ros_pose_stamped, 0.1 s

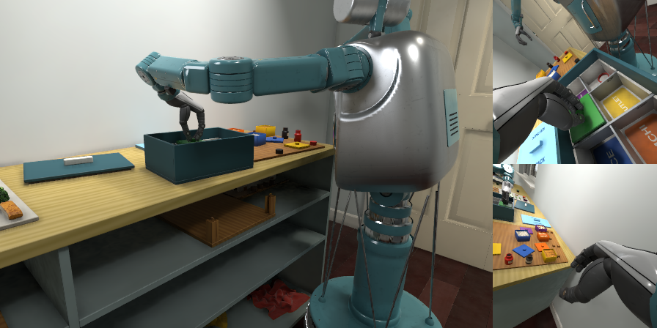R 499 -371 1042, -5 32 -95, 81 57 15, 48, tips 15 15 124, 21 78 126, 4 78 125. L 469 424 891, -2 -2 -100, 9 100 -2, 8, tips 15 -36 124, 24 -58 126, 6 -60 125. Base. Camera -266 1022 1068, 63 -73 -27, -75 -66 2
right_pose: {position: {x: 0.4989, y: -0.3714, z: 1.0418}, orientation: {x: -0.445, y: -0.880, z: -0.134, w: 0.097}}
right_gripper: {position: 0.0480}
right_thumb: {thumb_x: 0.0153, thumb_y: 0.0155, thumb_z: 0.1245}
right_index: {index_x: 0.0211, index_y: 0.0784, index_z: 0.1256}
right_middle: {middle_x: 0.0041, middle_y: 0.0784, middle_z: 0.1253}
left_pose: {position: {x: 0.4687, y: 0.4236, z: 0.8915}, orientation: {x: -0.047, y: -0.999, z: 0.010, w: 0.008}}
left_gripper: {position: 0.0076}
left_thumb: {thumb_x: 0.0146, thumb_y: -0.0364, thumb_z: 0.1243}
left_index: {index_x: 0.0237, index_y: -0.0577, index_z: 0.1255}
left_middle: {middle_x: 0.0059, middle_y: -0.0603, middle_z: 0.1254}
base: {forward: 0.0000, left: 0.0000, turn_left: 0.000}

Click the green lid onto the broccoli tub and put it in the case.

right_pose: {position: {x: 0.4988, y: -0.3715, z: 1.0420}, orientation: {x: -0.445, y: -0.880, z: -0.134, w: 0.097}}
right_gripper: {position: 0.0483}
right_thumb: {thumb_x: 0.0156, thumb_y: 0.0148, thumb_z: 0.1245}
right_index: {index_x: 0.0211, index_y: 0.0785, index_z: 0.1258}
right_middle: {middle_x: 0.0042, middle_y: 0.0786, middle_z: 0.1254}
left_pose: {position: {x: 0.4688, y: 0.4236, z: 0.8785}, orientation: {x: -0.047, y: -0.999, z: 0.010, w: 0.007}}
left_gripper: {position: 0.0004}
left_thumb: {thumb_x: 0.0160, thumb_y: -0.0501, thumb_z: 0.1203}
left_index: {index_x: 0.0223, index_y: -0.0510, index_z: 0.1233}
left_middle: {middle_x: 0.0057, middle_y: -0.0538, middle_z: 0.1228}
